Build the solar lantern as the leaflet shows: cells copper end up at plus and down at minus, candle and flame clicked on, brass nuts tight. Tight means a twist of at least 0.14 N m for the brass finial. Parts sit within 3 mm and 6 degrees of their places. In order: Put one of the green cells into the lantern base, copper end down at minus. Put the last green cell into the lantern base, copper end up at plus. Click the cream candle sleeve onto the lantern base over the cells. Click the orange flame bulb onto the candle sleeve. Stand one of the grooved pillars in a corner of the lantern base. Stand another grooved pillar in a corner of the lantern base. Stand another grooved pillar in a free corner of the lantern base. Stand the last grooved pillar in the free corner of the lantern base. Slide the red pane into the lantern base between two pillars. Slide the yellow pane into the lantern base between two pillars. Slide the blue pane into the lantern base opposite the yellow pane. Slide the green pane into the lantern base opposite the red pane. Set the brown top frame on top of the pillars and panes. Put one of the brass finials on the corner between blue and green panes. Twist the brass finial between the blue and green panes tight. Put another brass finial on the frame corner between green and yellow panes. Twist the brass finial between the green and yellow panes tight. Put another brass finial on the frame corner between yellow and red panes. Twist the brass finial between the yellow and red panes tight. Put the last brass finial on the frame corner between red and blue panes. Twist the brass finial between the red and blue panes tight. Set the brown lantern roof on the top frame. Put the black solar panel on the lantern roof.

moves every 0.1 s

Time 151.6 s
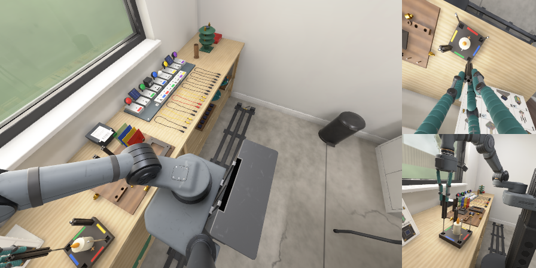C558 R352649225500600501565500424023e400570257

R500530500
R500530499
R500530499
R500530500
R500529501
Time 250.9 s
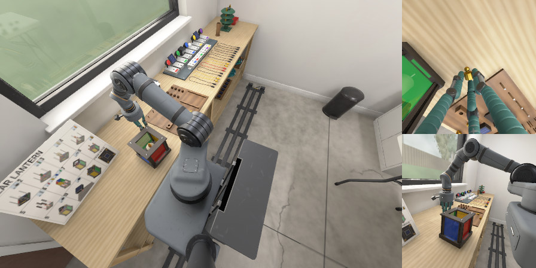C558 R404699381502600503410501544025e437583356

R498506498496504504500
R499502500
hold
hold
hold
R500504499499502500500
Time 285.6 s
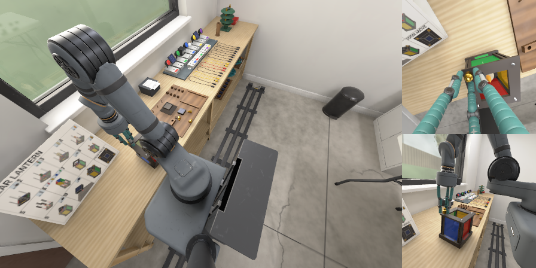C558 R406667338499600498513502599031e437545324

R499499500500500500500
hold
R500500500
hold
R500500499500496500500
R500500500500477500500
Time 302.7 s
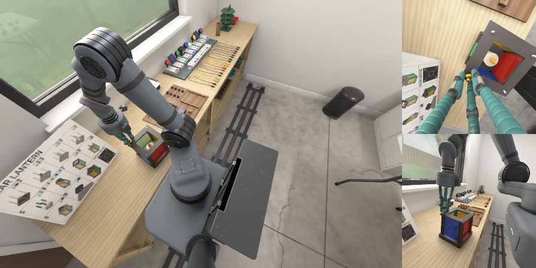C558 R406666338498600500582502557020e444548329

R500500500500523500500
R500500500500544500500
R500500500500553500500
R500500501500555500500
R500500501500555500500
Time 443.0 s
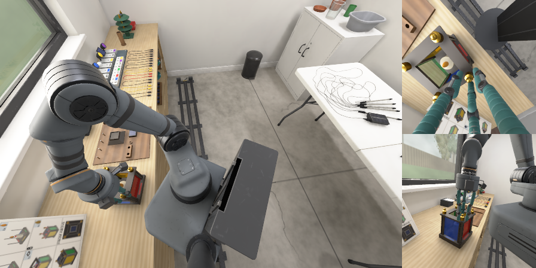C558 R416666273499600499598501522031e446546297

R500500500501443500500
R500500500500443500500
R500500500500443500500
R500500500500443500500
R500500500500443500500
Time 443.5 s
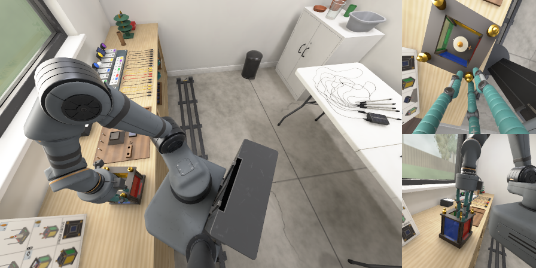C558 R416666273500600498527502596031e444545296

R500500500500447500469
R500500500500467500500
hold
hold
hold
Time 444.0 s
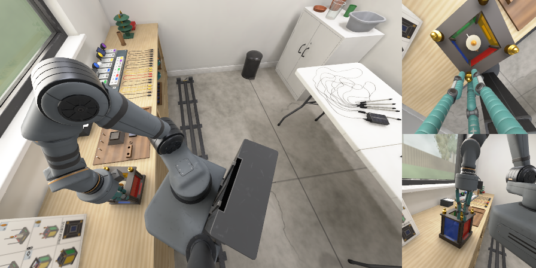C558 R416666273500600498487502599021e444545296

hold
hold
hold
R501500500501504500500
R501500500501524500500
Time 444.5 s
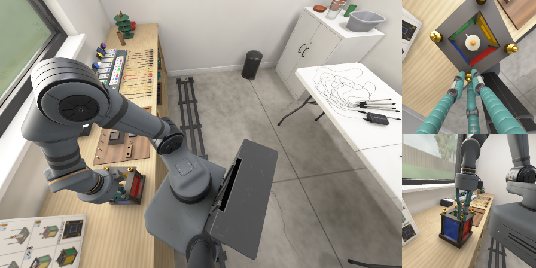C558 R416666273500600499494501600020e444545296

R501500501500545500500
R501500501500555500500e504503502
R501500500500557500500
R501500500500557500500
R501500500500556499500
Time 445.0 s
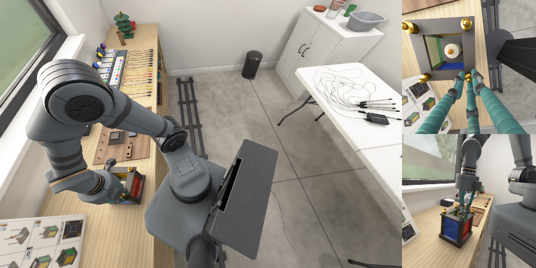C558 R416666273499600500583501556020e445546296

R500500500500557500500
R500500500500557500500
R500500500499557500500
R500500500499557500500
R500500500500557500500e504504501
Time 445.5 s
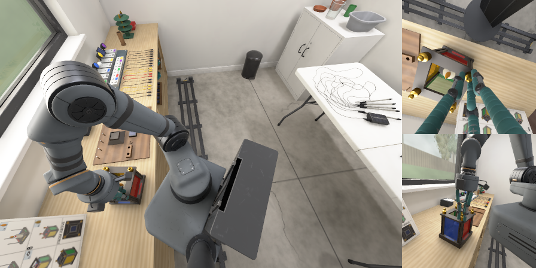C558 R416666273499600500593501463020e446546296

R500500500500557500500
R500500501499557501500
R500500501500556501500
R500500501500556501500
R500500501500557501500
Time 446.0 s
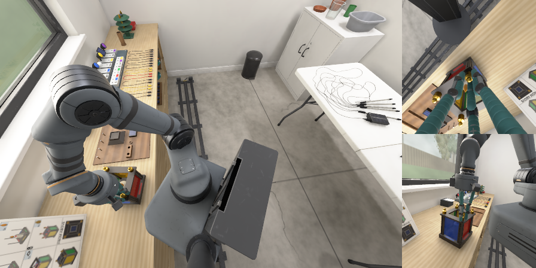C558 R416666273500600501513501401020e447548296

R500500501500557501500
R500500501500557501500
R500500501501557501500e506505501
R500500501501557501500
R500500501501557501500
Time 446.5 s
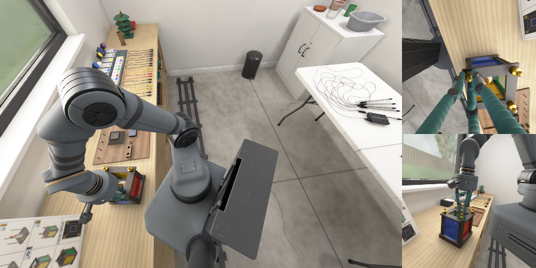C558 R416666273501600500413501451020e449550297

R500500501501557500500
R500500501501556500500
R501500501501556500500
R501500501501557500500
R501500501501553500511
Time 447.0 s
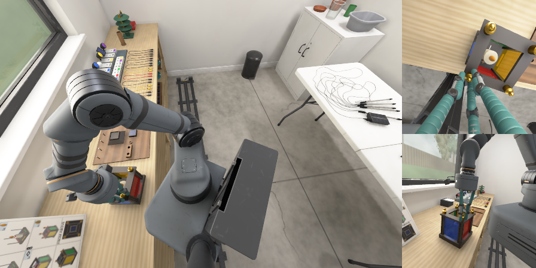C558 R416666273501600499415501553020e451551298

R501500501501533500500
hold
hold
R499500500500500500500
hold
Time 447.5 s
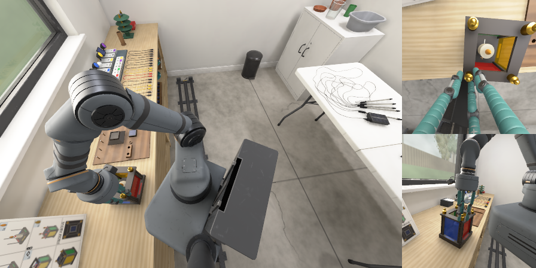C558 R416666273501600499427501568031e451552298

R500500500
hold
hold
R500500500500476500500
R500500500500452500500e498499499
R500500500500444500500
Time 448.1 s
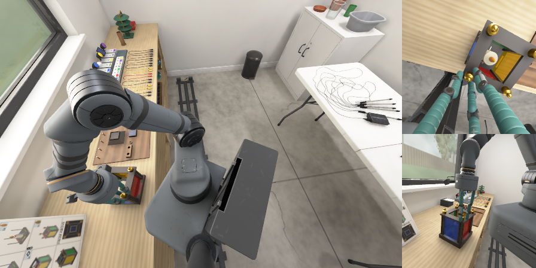C558 R416666273501600500404501529031e451552297

R500500500500443500500
R500500500500443500500
R500501500501443500500
R500500500501443500500
R500500500500443500500
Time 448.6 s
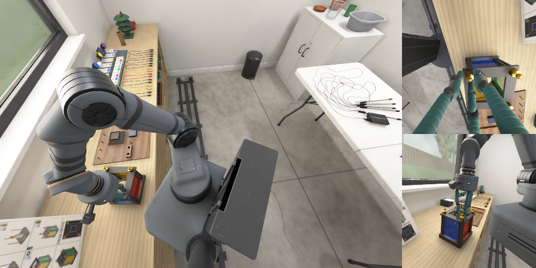C558 R416666273500600501429501429031e449550297

R500500500500444499500
R499500500500444499500
R499500500500443500500
R500500500500443500500
R500500500500444500500e500499500
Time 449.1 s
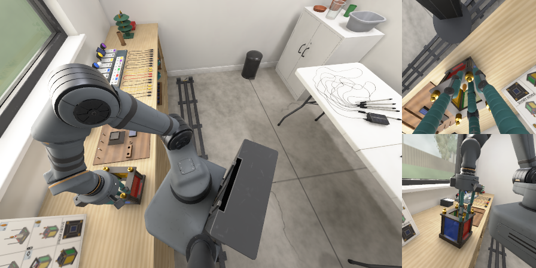C558 R416666273499600501528501404031e447548296

R500500500500444500500
R501500500500443500500
R500500500500443500500
R500500500501443500500
R500500500501443500500
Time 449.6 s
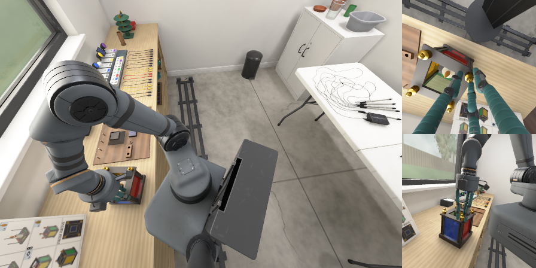C558 R416666273498600500598502479031e446546296

R500500500500443500500
R500500500500444499500
R500500500500444500500
R500500500500443500500
R500500500500443500500
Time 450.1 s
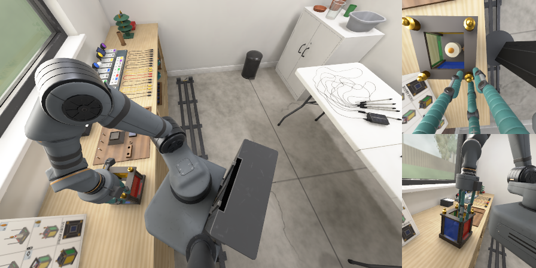C558 R416666273499600498573502569031e444545296

R500500500501443500500
R500500500501443500500e500500499
R500500500500447500469
R500500500500467500500
hold
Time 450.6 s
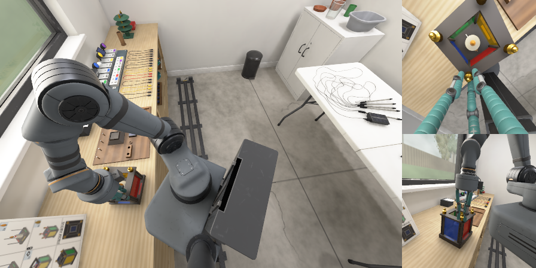C558 R416666273500600499487501599022e443545295

hold
R501500500500500500500
hold
hold
hold
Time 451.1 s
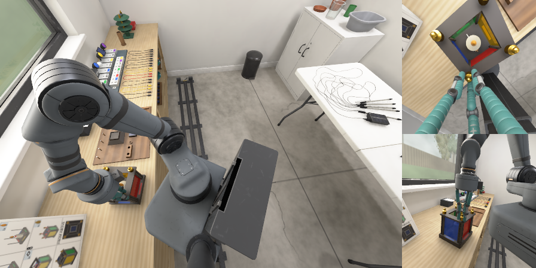C558 R416666273500600499487501599021e444545295

R501500500500504500500
R501500500500524500500
R501500500500545500500
R501500500500555500500
R500500501500558500500
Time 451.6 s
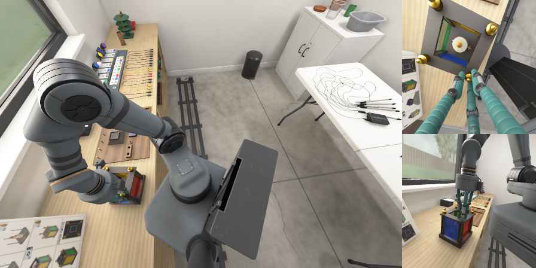C558 R416666273499600499551501586020e444545296

R500500501500558500500
R500501501500557500500e503503501
R500501500500557500500
R500501501500557500500
R500501501500557500500
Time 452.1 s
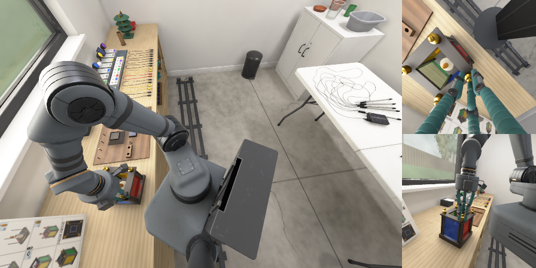C558 R416666273499600500600501506020e445546296

R500501501500557500500
R500501501500557500500
R500501501500557500500
R500501501500557500500e505505502
R500501501500557500500
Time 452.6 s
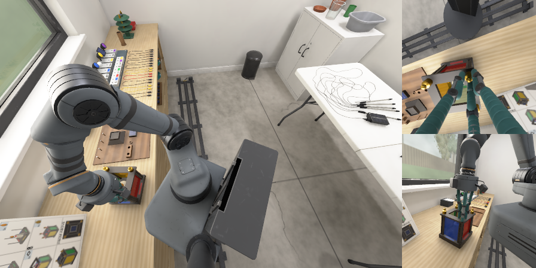C558 R416666273500600501552501415020e447548296

R500501501500556501500
R500501501500557501500
R500501501500557501500
R500501501500557501500
R500501501500557501500
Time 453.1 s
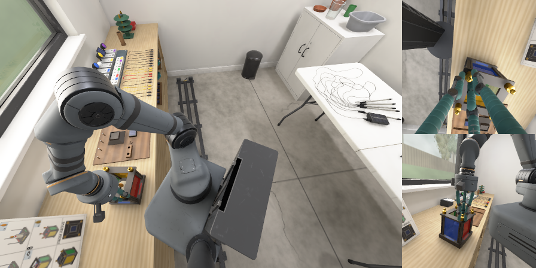C558 R416666273501600501450501413020e448549296

R501501501500557500500
R501501501501557500500
R501501501501557500500
R501501501501557500500
R501501501501557500500e507505501
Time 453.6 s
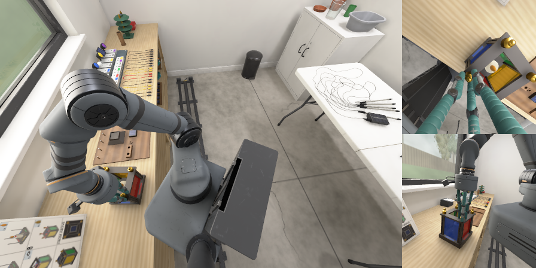C558 R416666273501600499401501513020e449551297

R501501501501557500500
R501501501501553500511
R501501501501533500500
hold
R499500500500502500500
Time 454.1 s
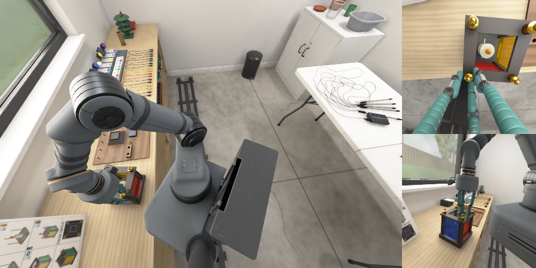C558 R416667273501600499427501568032e451552297

R499500499500500500500
hold
R500500500
hold
hold
R500500500500476500500
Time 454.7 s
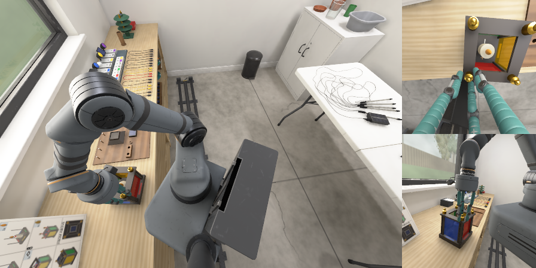C558 R416667273501600499427501568032e451553297

R500500500500452500500
R500500500500444500500
R500500500500444500500
R500500500500443500500
R500500500500443500500
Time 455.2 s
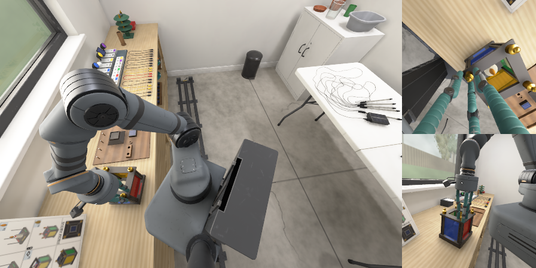C558 R416667273501600500403501476032e449550297

R500500500500443500500
R500500500500443500500
R499499500500444500500e498499499
R500499500500444500500
R501500500500443500500
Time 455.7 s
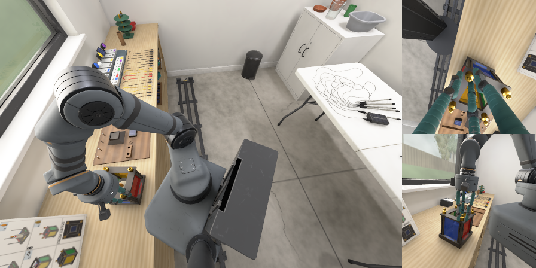C558 R416667273500600501475500403032e448549296

R500500500501443500500
R499500500501443500500
R500500500500444499500
R500500500500444499500
R500500500500443500500
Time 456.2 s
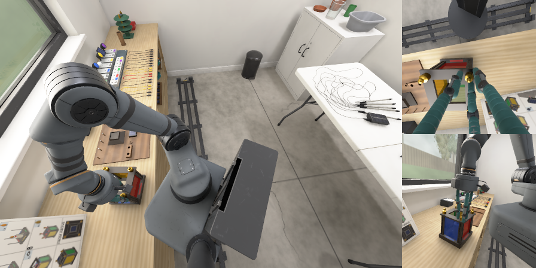C558 R416667273499600500573501432032e446547296

R500500500500443500500
R500500500500443500500
R500500500500443500500e500499501
R500500500500443500500
R500500500501443500500
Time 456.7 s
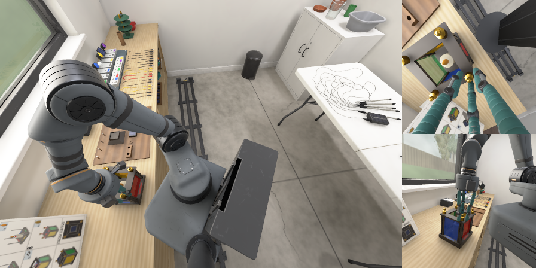C558 R416666273499600499595501532032e445546296

R500500499500443500500
R500500500500443500500
R500500501500444500500
R500500500500444500500
R500500500500447500469
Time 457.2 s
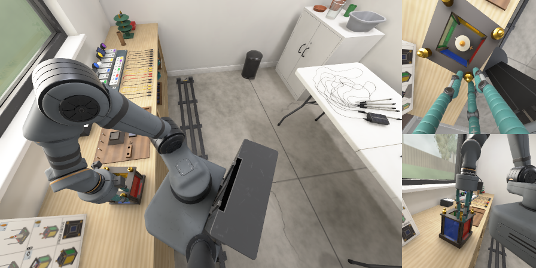C558 R416666273500600499528501596032e443545296

R500500500500467500500
R500500500500488500500
hold
hold
hold
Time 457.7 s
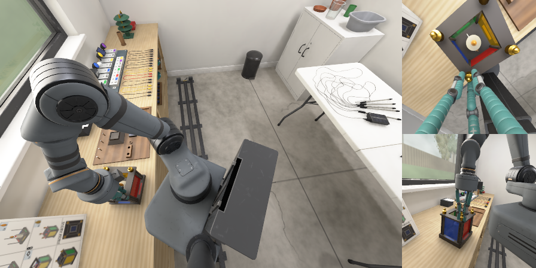C558 R416666273501600498487502599021e443545295

hold
hold
R501500501501504500500
R501500501501524500500
R501500501501546500500
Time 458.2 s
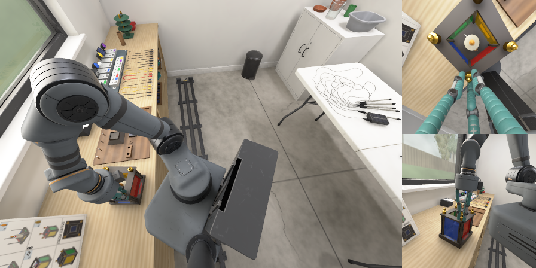C558 R416666273500600498502502600020e443545296

R501500500501555500500e505503501
R501500500500557500500
R501500501500557500500
R500500501500557500500
R500500501500557500500
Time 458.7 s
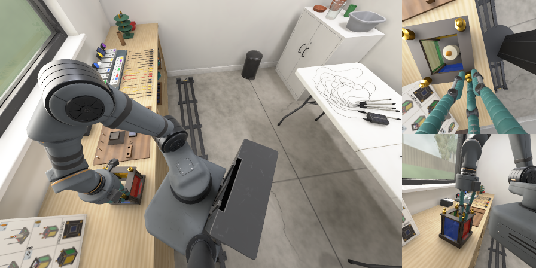C558 R416666273499600499583502556020e445546296

R500500500500557500500
R500500500500557500500
R500500500500557500500
R500500501500557500500
R500500501500557500500
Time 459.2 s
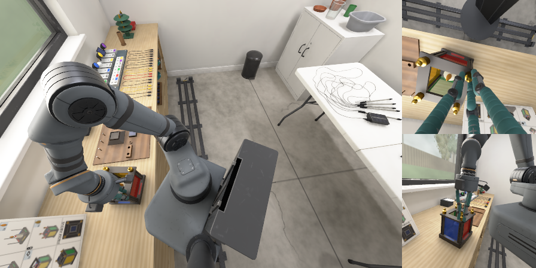C558 R416666273499600501589501454020e446547296

R500500501500557500500e504505501
R500500501500557500500
R500500501500557500500
R500500501500557500500
R500500501500557501500
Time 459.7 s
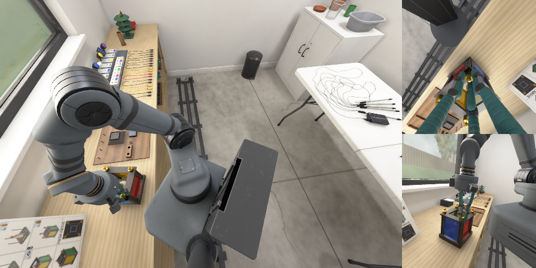C558 R416667273500600501491501400020e447549296

R500501501500557501500
R500501501500557501500
R500501501500557501500
R500501501500557501500
R500501501501557501500
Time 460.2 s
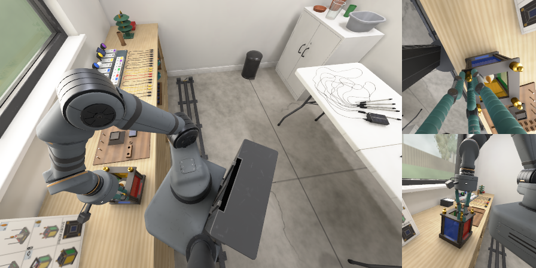C558 R416667273501600500408501461020e448550297

R500501501501557500500e506506501
R500501501501557500500
R501501501501557501500
R501501501501553500511
R501501501501533500500
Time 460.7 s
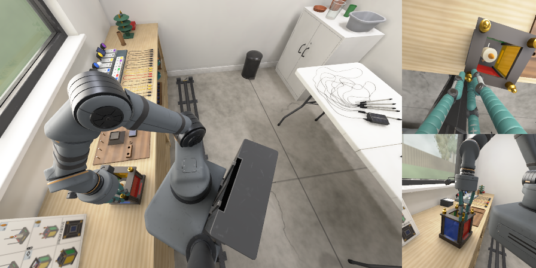C558 R416667273501600499421502561020e451552297

hold
R499500500
R499500500500500500500
hold
hold
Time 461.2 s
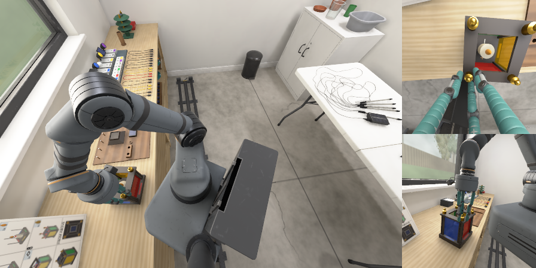C558 R416667273501600499427501569031e451553297

hold
R500500500500476500500
R500500500500452500500
R500500499500444500500
R500500500500443500500
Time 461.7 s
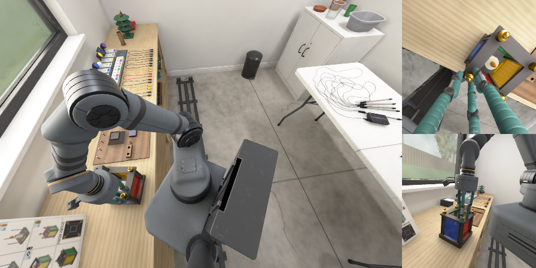C558 R416667273501600500400501508031e450551297

R500499500500443500500
R500499500500443500500
R499500500500443500500
R500501500500444499500
R500500500500444500500
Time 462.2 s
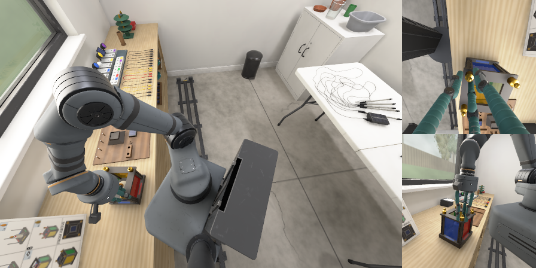C558 R416667273501600501445501416031e447549296

R500499500500443500500e499499499
R500500500500443500500
R500500500500443500500
R500500500500443500500
R500500500501444500500
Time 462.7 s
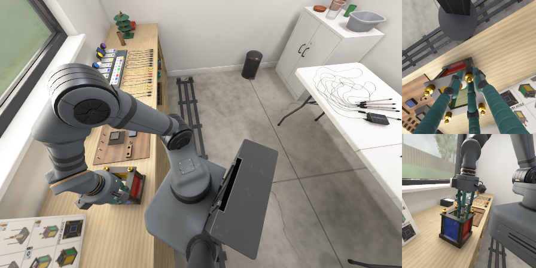C558 R416667273499600500548501412031e447548296

R500500500501444500500
R500500500500443499500
R500500500500443499500
R499500500500443500500
R500500500500443500500
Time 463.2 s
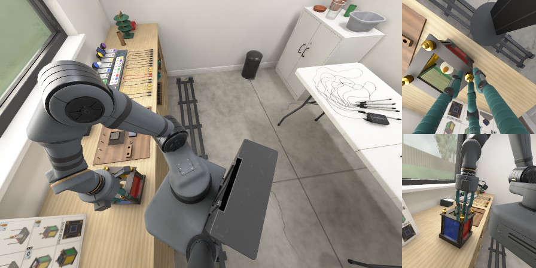C558 R416667273499600500599501490031e445546296

R500500500500443500500
R500500500500443500500e502500502
R500500500500444500500
R501499500500444500500
R500500500500443500500
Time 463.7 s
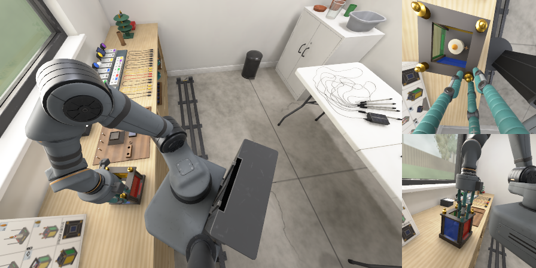C558 R416666273500600498547501588031e444546296

R499500500500443500500
R500500500500447500469
R501500500500467500500
R500500500500488500500
hold
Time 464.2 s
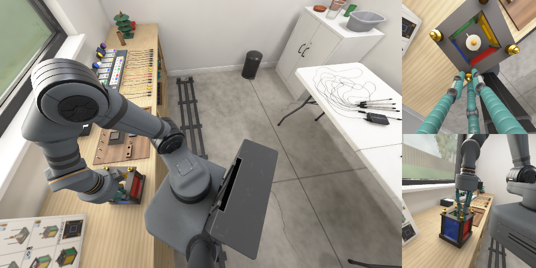C558 R416666273501600498487502599022e443545296

hold
hold
hold
hold
R500500500501504500500
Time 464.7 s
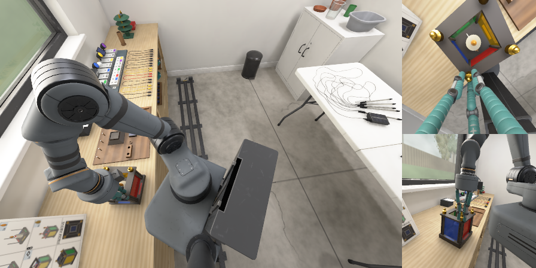C558 R416666273501600498487502599020e443545296

R500500500501524500500
R500500500501545500500
R500500501501555500500
R500500501501557500500
R500500501500557500500
